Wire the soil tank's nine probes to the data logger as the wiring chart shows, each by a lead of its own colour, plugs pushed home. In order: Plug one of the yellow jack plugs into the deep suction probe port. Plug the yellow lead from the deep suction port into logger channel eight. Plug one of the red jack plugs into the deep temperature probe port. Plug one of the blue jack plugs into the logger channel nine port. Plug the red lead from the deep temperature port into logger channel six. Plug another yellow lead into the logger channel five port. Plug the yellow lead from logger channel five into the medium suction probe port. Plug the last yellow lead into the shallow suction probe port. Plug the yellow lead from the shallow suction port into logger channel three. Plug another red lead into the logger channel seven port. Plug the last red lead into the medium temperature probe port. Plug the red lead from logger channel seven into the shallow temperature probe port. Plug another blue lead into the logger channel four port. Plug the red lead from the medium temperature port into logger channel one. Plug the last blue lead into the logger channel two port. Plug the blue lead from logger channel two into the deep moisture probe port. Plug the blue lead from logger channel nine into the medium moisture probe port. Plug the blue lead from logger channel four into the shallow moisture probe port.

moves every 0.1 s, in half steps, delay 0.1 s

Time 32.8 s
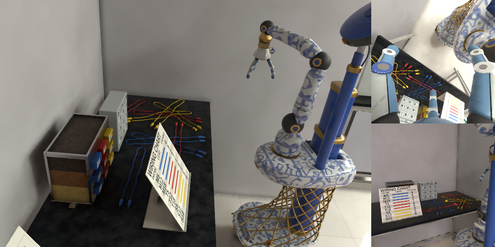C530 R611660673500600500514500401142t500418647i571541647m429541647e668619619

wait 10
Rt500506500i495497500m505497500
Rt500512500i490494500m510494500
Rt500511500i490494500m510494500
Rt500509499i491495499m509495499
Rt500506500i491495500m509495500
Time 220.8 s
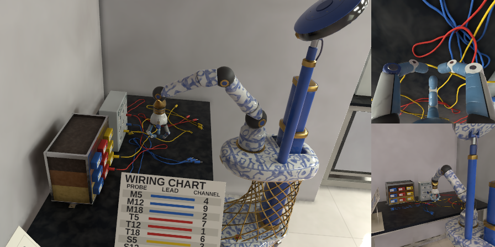C530 R480737614500600500413500550022t500481633i516509633m484510632e554640601

R504498502500516500500
R506498504500520500500
R508498506500522502500
R506498506500520502500
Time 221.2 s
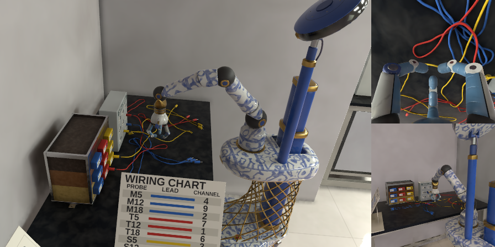C530 R482737614500600500421500561022t500481633i516509633m484510632e555639600

R506496504500516500500
hold
R502500502500502500500
hold
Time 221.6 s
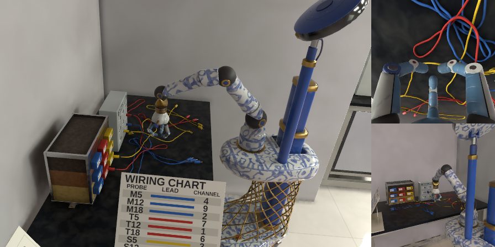C530 R482736615500600500425500567022t500481633i516509633m484510632e556639600

R500500500
R498502498
R492512490500492500500
R488524482500486500500
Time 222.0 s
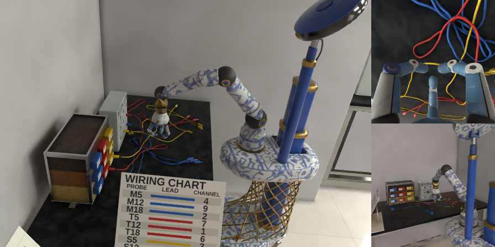C530 R482737615500600500425500566022t500481633i516509633m484510632e556639600

R490532486500490500500
R496532494500496500500t500503500i498499500m502499500
R500518500t500506500i496498500m504497500
R502506500i496498500
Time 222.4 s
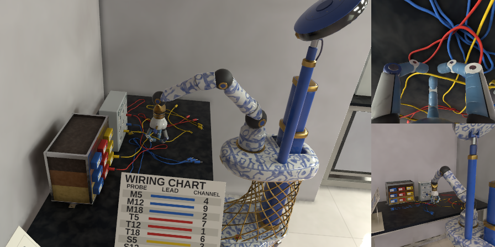C530 R480743612500600500421500561020t500482633i515509633m484509632e553642599

Rt500505500i496497500m504497500
R500500500t500504500i496497500m504498500
Rt500504500i496497500m504498500
Rt500505500i495498500m504498500
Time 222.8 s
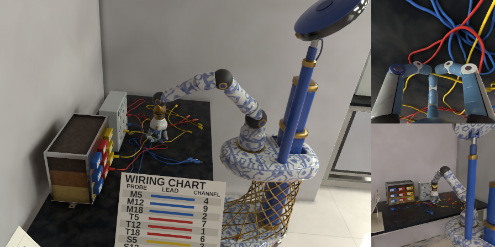C530 R481743612500600500421500561008t500489633i511506633m489506633e552642599

Rt500505500i495498500m505497500
Rt500506499i495497499
Rt500506499i494497499m506497499
Rt500503497i497498497m504498497
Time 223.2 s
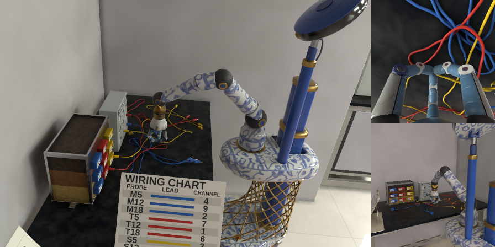C530 R481743612500600500421500561002t500492635i508505635m491505635e552642599

Rt500506495i493495494m508495494
R500498500t500509493i489493491m512493491
R500484500t500510493i488493491m512493491
R500470500
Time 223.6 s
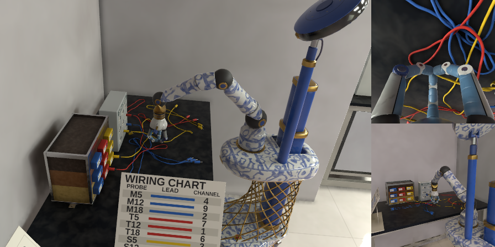C530 R480742612500600500421500561000t500493634i507504633m492505634e553642599

R502466502
R500468502
R500480500
hold
